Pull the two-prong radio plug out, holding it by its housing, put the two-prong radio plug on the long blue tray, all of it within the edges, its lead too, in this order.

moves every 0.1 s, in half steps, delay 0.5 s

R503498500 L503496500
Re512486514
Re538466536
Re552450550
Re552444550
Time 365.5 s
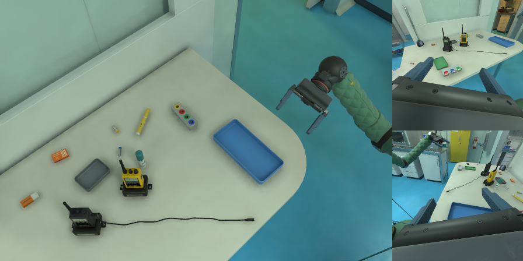C559 R576742403436526427423471557110e693821432 L470739225475524594594527519110e581797138

Re551440549
Re547440547
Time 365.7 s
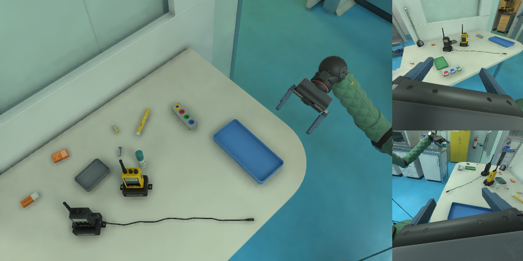C559 R576742403436526427423471557110e693821432 L470739225475524594594527519110e581797138

Re544438544
Re540436542
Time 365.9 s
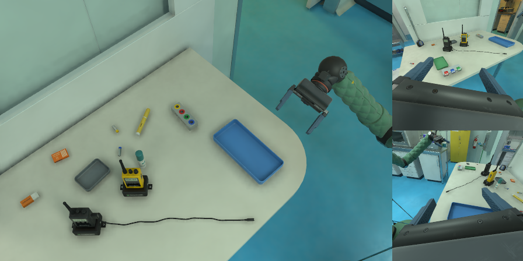C559 R576742403436526427423471557110e698818436 L470739225475524594594527519110e581797138

Re538434539
Re532436536
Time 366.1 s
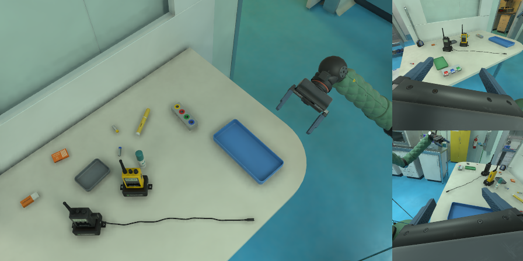C559 R576742403436526427423471557110e704812442 L470739225475524594594527519110e582797138

Re530434533
Re527434529
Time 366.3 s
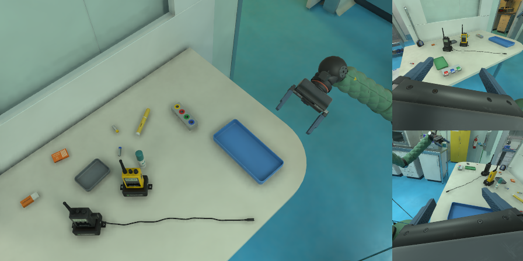C559 R576742403436526427423471557110e710805447 L470739225475524594594527519110e582797138

Re523436528
Re520440525
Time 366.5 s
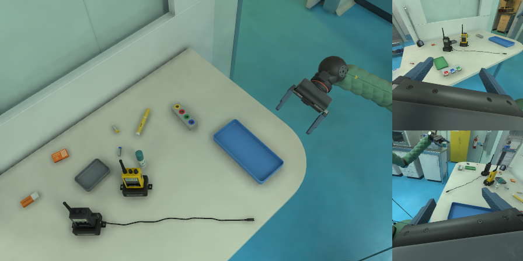C559 R576742403436526427423471557110e715797452 L470739225475524594594527519110e581797138

Re515442521
Re514444520
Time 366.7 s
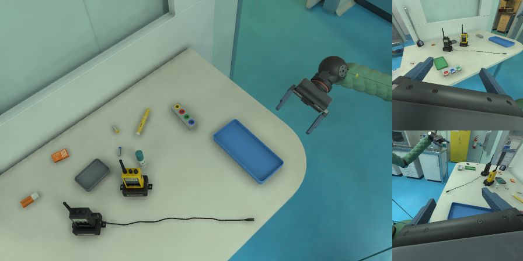C559 R576742403436526427423471557110e719790456 L470739225475524594594527519110e581797138

Re511446517
Re510448515
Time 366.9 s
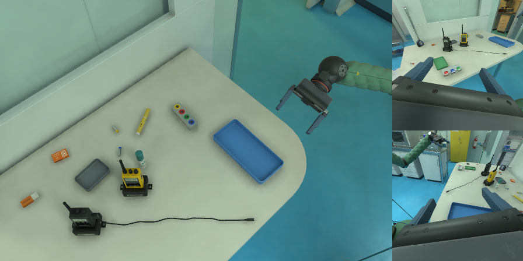C559 R576742403436526427423471557110e723782459 L470739225475524594594527519110e581797138

Re506452513
Re505458512
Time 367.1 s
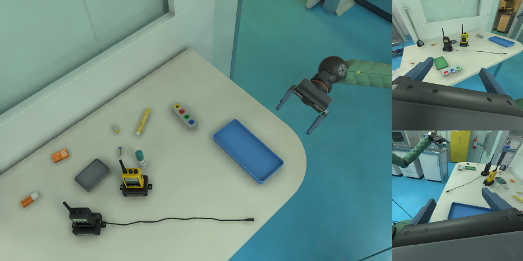C559 R576742403436526427423471557110e726775462 L470739225475524594594527519110e581797138

Re503460510
Re502468509
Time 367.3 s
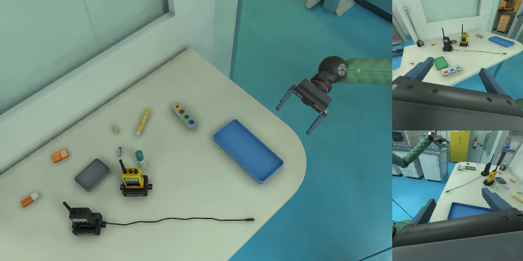C559 R576742403436526427423471557110e728768464 L470739225475524594594527519110e581797138

hold
hold
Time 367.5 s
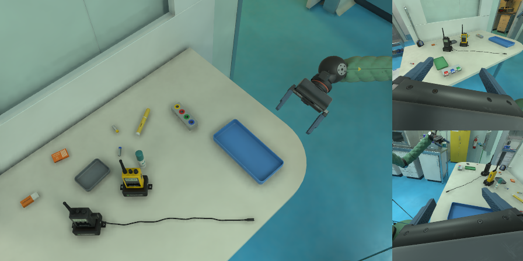C559 R576742403436526427423471557110e730761466 L470739225475524594594527519110e582797138

hold
R488498495500502500500
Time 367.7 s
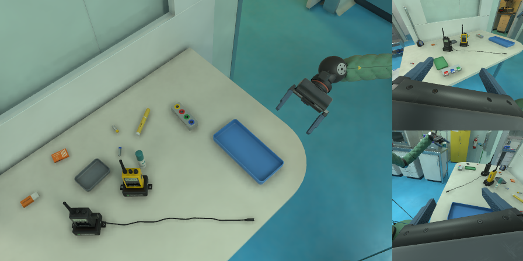C559 R576742403436526427423471557110e731756467 L470739225475524594594527519110e581797138

R469498484500506497494
R446500472499510493500
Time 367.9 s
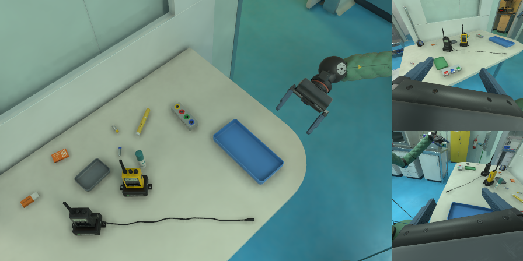C559 R576742403436526427423471557110e732752468 L470739225475524594594527519110e581797138

R428502464499514493489
R416502458501516492500
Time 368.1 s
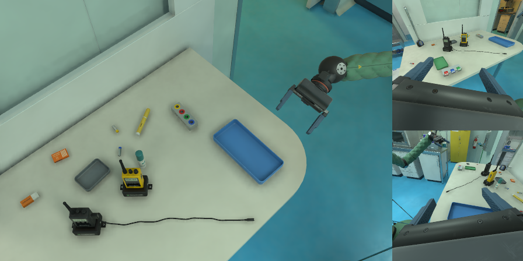C559 R576742403436526427423471557110e732751468 L470739225475524594594527519110e581797138

R410500455500518490496
R409500453500518490500
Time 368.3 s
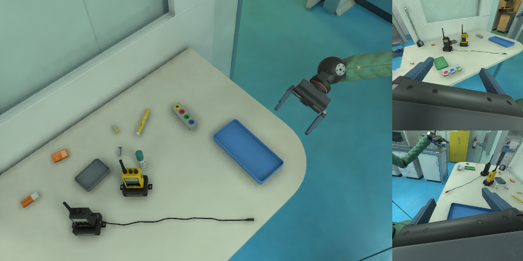C559 R574742402436526428424471558110e731752469 L471739225474524594594527519110e581797138

R409500453500518490495
R410500455500518490500
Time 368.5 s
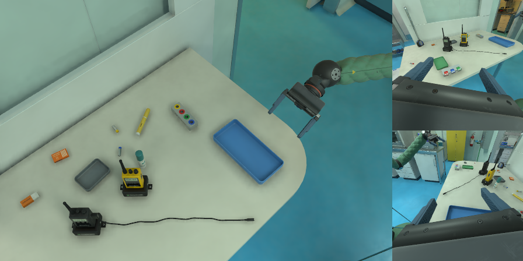C559 R566742399434528431425474561099e724754470 L470739225475524594594527519110e581797138

R410500455500518490496
R410502455500518490500
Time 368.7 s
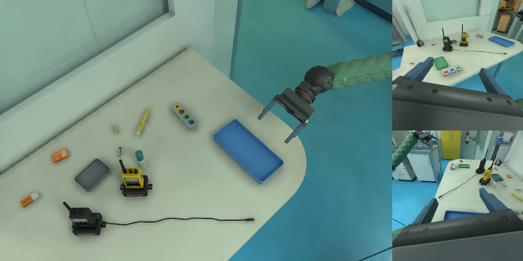C559 R557743395431531435428476565095e713756471 L470739225475524594594527519110e581797138

R409502456500520490495
R412502456500520490500e381508469
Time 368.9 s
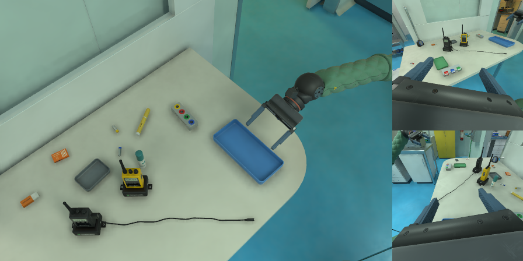C559 R546743389428533439432479570090e701757472 L470739225475524594594527519110e581797138

R412500456500518490495
R413500458500518490500
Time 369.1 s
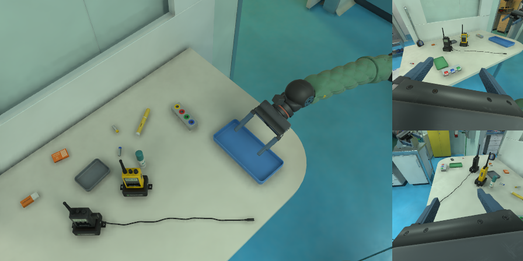C559 R536743384425536444436482574086e688757471 L470739225475524594594527519110e581797138

R408502455500518490496
R408502455500518490500
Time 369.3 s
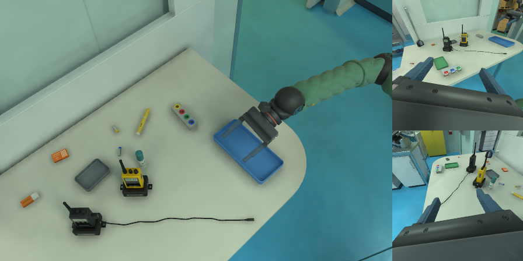C559 R525744379423539449440485578081e675758470 L470739225475524594594527519110e582797138

R412502456500518490495e390498443
R415502457500518490500e396494441
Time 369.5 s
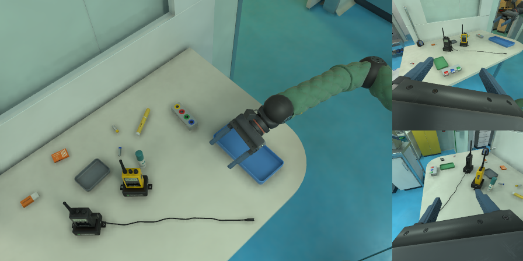C559 R515745374422542454445487583076e662759466 L470739225475524594594527519110e582797138

R413500458500518490495e395490434
R413502458500518490500e400490430
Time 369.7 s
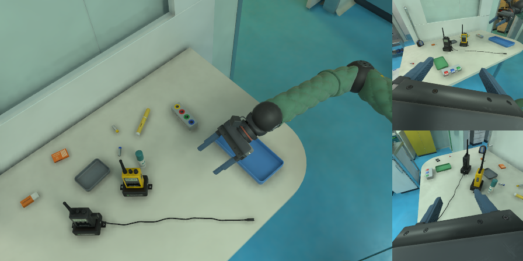C559 R508745371421544458449489585076e650759462 L470739225475524594594527519110e582797138

R412502456501520492496e400486424
R413502458501520492500
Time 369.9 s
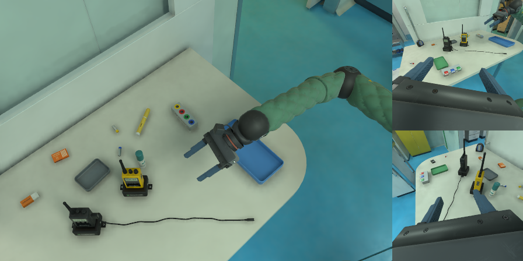C559 R494745364420548464455492589067e637760456 L470739225475524594594527519110e582797138

R412504456500518490495
R411510459498518488500
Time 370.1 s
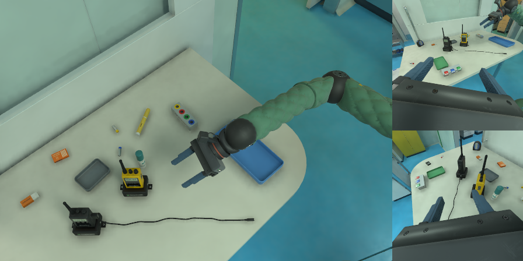C559 R484746359420551469461494592062e626759450 L470739225475524594594527519110e582797138

R412518464500518490495
R412526469500520490500
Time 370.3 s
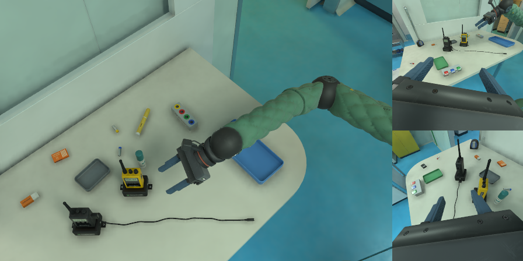C559 R474746354420554474467496594058e616757443 L470739225475524594594527519110e582797138

R417534475500520490496
R425544482500518490500
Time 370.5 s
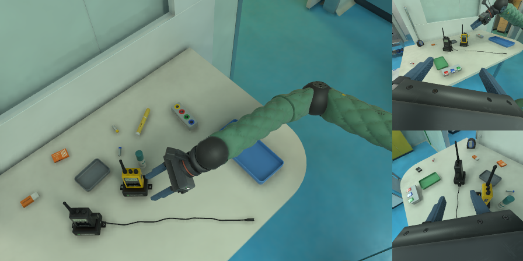C559 R464747350420557480473497596053e606755436 L470739225475524594594527519110e582797138

R438548491500516490500
R457540499499512493500
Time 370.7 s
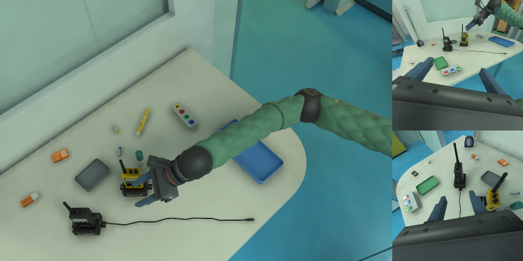C559 R454749345422560484479498598048e597753427 L470739225475524594594527519110e582797138

R476530502500508497500
R491514505
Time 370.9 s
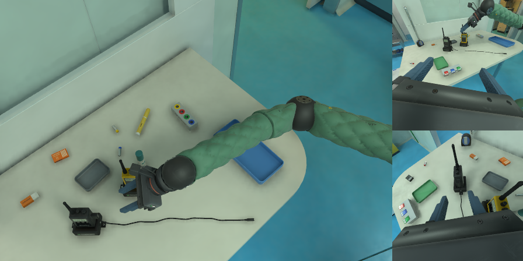C559 R444752342423563490487499599044e589751418 L470739225475524594594527519110e582797138

R500502503500502500497
R503496500500500500497
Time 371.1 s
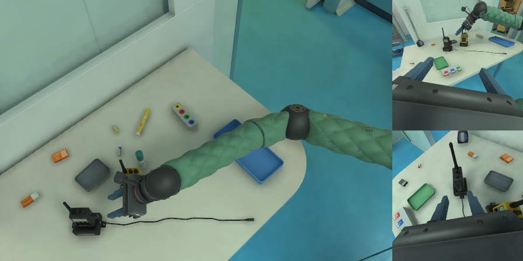C559 R436757340425566495493500600044e583750409 L470739225475524594594527519110e582797138

R503498500500500500500
R503498500
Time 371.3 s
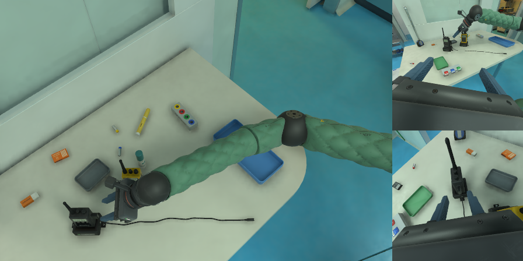C559 R431762339427568497497500600044e580750403 L470739225475524594594527519110e582797138

hold
hold
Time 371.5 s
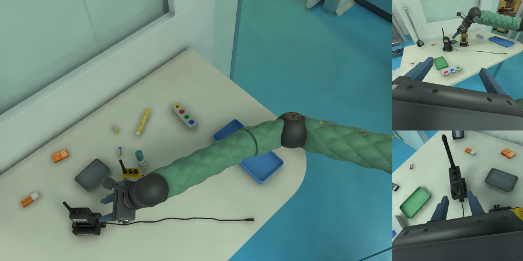C559 R430763340427568498498500600044e579751402 L470739225475524594594527519110e582797137

hold
hold
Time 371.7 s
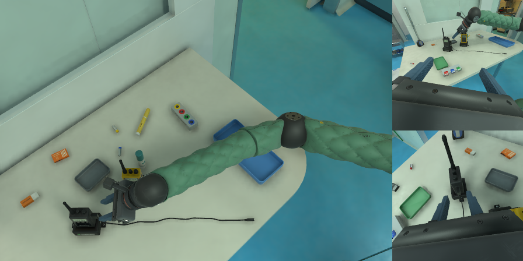C559 R430763340427568498498500600041e579750401 L470739225475524594594527519110e582797137

R504494502
R507492502
hold
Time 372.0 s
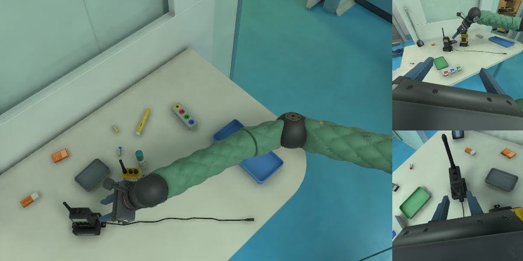C559 R430763340427568499498500600041e579751401 L470739225475524594594527519110e582797137

hold
R503498500500500500497
R497506500500500500497
R490516500500502500495
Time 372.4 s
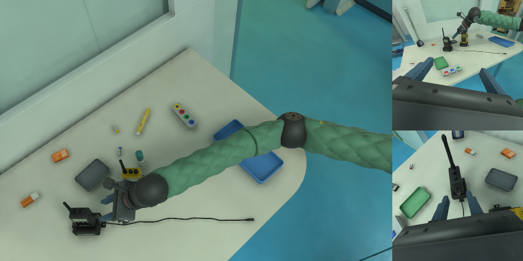C559 R430763340427568499498500600041e579751401 L470739225475524594594527519110e582797138

R483528498
R480534498500502500496
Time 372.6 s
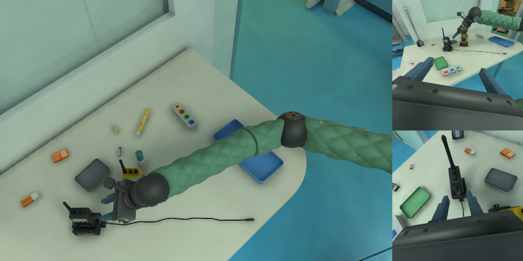C559 R431763340427568499498500600041e579750402 L470739225475524594594527519110e582797138

R480534501500504500500
R480526501498502501497
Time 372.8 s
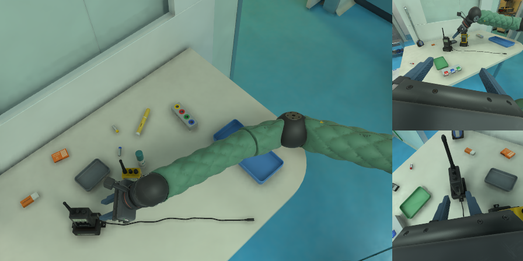C559 R430763340427568499498500600038e579750402 L470739225475524594594527519110e582797138

R484518500
R491512502
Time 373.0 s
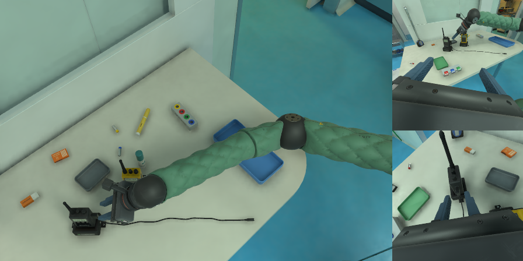C559 R428766340427568499499500600033e579751400 L470739225475524594594527519110e582797138

R497504500
hold
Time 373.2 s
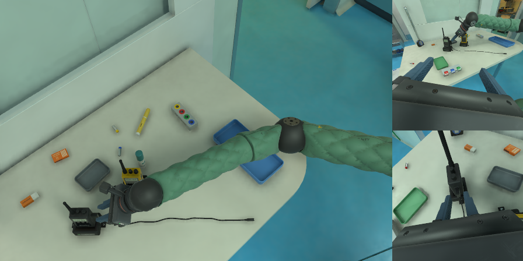C559 R426770340427569500500500600029e578752398 L470739225475524594594527519110e582797137

hold
R504496502500500500474
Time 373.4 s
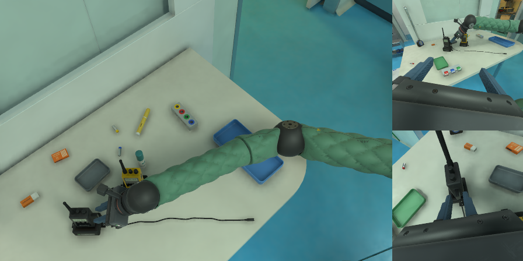C559 R423774340427568500500500600026e577753395 L470739225475524594594527519110e582797138

hold
hold
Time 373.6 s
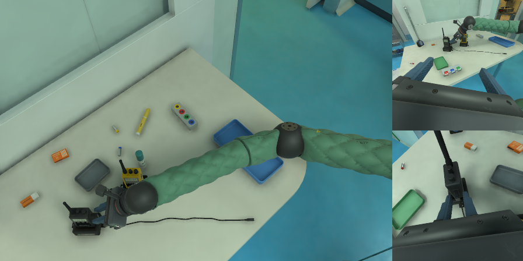C559 R422775340427568500500500600026e577754394 L470739225475524594594527519110e582797138

hold
hold
hold
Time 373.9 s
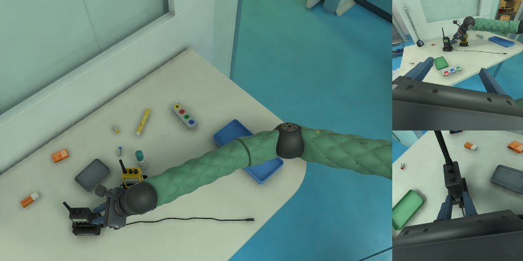C559 R422775339427568500500500600026e576754394 L470739225475524594594527519110e582797137

hold
hold
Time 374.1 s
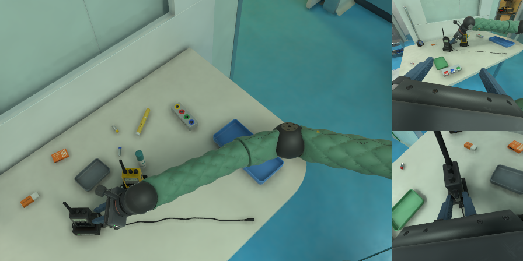C559 R422775340427568500500500600013e576754394 L470739225475524594594527519110e582797137

R511496501
R520496502
R528494500
R534494500
R534486500
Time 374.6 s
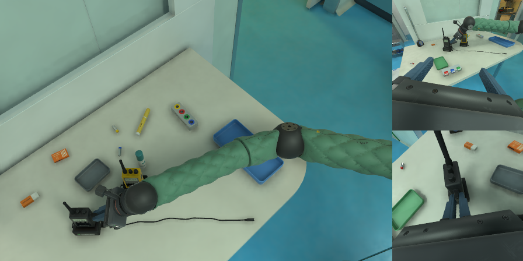C559 R422775340427568500500500600009e576754394 L470739225475524594594527519110e582797137

R528480500
R521474501
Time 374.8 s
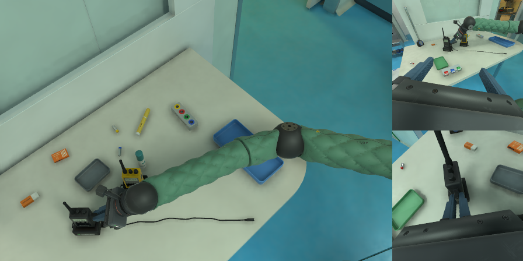C559 R423775340427568500500500600009e577754394 L470739225475524594594527519110e582797137

R516472500
R508480501
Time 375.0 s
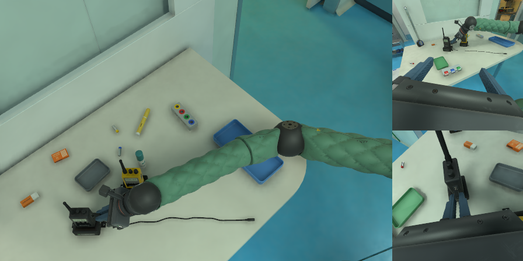C559 R425775340427568500500500600009e578755396 L470739225475524594594527519110e582797137

hold
hold
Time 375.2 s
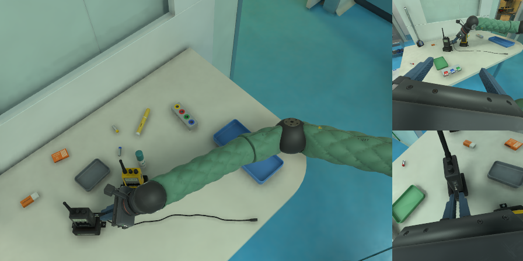C559 R429773340427568500500500600009e579755399 L471739225475524594594527519110e582797137

hold
R507478499
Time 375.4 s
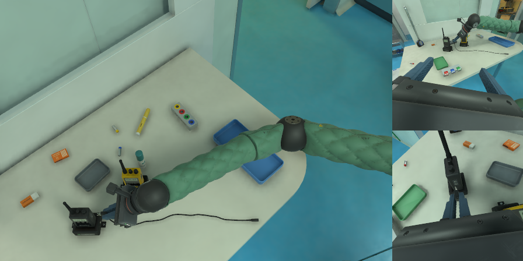C559 R431771340427568500500500600009e580755401 L470739225475524594594527519110e582797138

R511456501501500502500
R515428503500500503500
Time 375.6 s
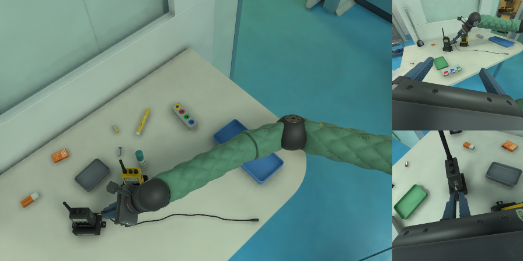C559 R431770340427568500500500600009e580754401 L470739225475524594594527519110e582797138

R522410505500500503500
R528398505501498504500
R531392506501496504500
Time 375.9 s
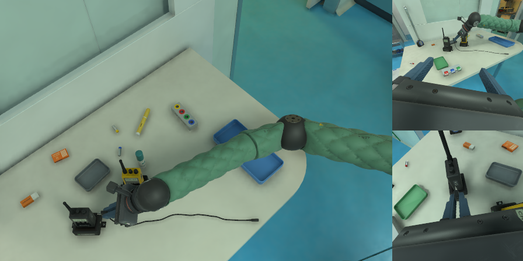C559 R431770340427568500500500600009e580754401 L470739225475524594594527519110e582797138

R536392506500492503500
R540396508500490503500
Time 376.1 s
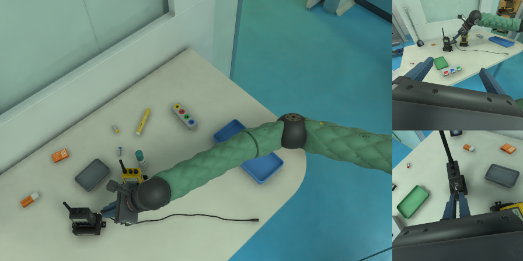C559 R432765340427568500500500600009e580752402 L470739225475524594594527519110e582797138

R543396508498490504500
R548396507497488503500
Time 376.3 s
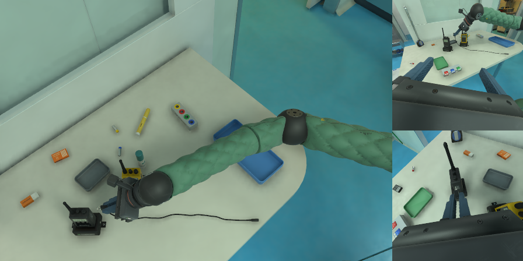C559 R434756340426567500500500600009e580748404 L470739225475524594594527519110e582797138

R552398509500486503500
R553398508500486503500
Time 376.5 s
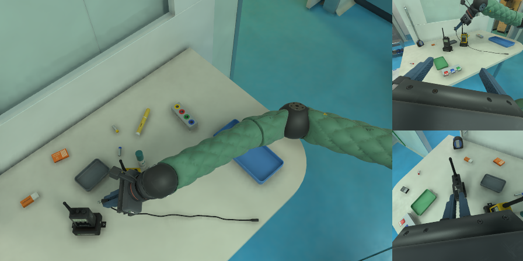C559 R437744340425566499499500600009e581743407 L470739225475524594594527519110e582797138

R552402509498486501500
R552400509500486503500
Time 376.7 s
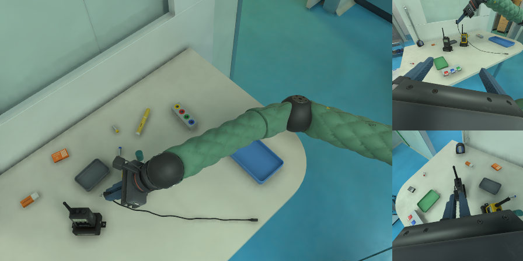C559 R441733341424565496495500600009e582739411 L470739225475524594594527519110e582797138

R552400509500486503500
R553398508500486503500
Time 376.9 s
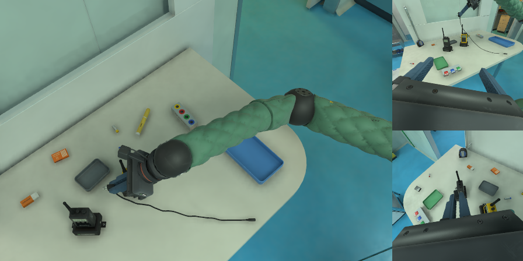C559 R446722342423564492491501600009e584734414 L470739225475524594594527519110e582797138

R553398508498486504500
R553398511498486504500
